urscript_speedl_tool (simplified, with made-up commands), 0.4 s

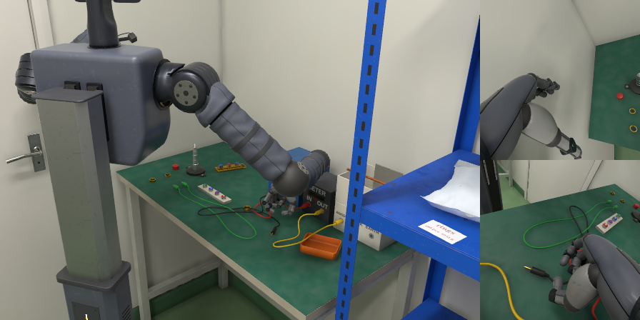R 123 739 1271, -11 96 -28, -93 0 37, 10, tips 17 29 106, 18 64 108, 7 43 74, -10 40 66, -21 39 60. L -424 382 1673, 0 100 0, -29 0 -96, 96, tips 15 12 123, 21 -106 124, 4 -106 125, -13 -107 122, -28 -104 102. Base. Camera 785, 0 39 92, 100 0 0

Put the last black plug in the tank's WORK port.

right: speedl(in_tool([0.013, -0.001, 0.023, 0.02, -0.01, -0.02]), a=5)
right: rq_move(228)
right: set_thumb([0.000, 0.000, 0.000])
right: set_index([0.000, 0.000, 0.000])
right: set_middle([0.000, 0.000, 0.000])
right: set_ring([0.000, 0.000, 0.000])
right: set_little([0.000, 0.000, 0.000])
left: speedl(in_tool([0.000, 0.000, 0.000, 0.00, 0.00, 0.00]), a=5)
left: rq_move(0)
left: set_thumb([0.000, 0.000, 0.000])
left: set_index([0.000, 0.000, 0.000])
left: set_middle([0.000, 0.000, 0.000])
left: set_ring([0.000, 0.000, 0.000])
left: set_little([0.000, 0.000, 0.000])
set_base([0.000, 0.000, 0.000])
